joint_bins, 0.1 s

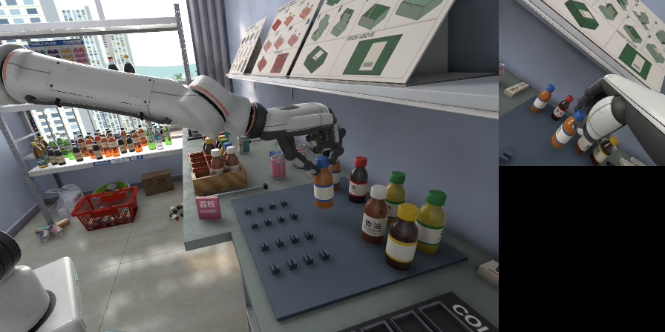R joints 36 13 93 57 20 -72, 724 -365 1005, 48 -17 -86, 81 -29 51, 21, tips 21 42 177, 33 84 178, 9 84 177, -14 59 80, -31 59 73. Torso joints 305. Base. Camera 290 -667 1219, 55 74 -39, 78 -63 -8

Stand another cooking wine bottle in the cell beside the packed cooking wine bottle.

123 119 131 102 128 156 11 127 128 128 128 128 128 128 128 128 128 128 128 128 128 128 128 128 128 128
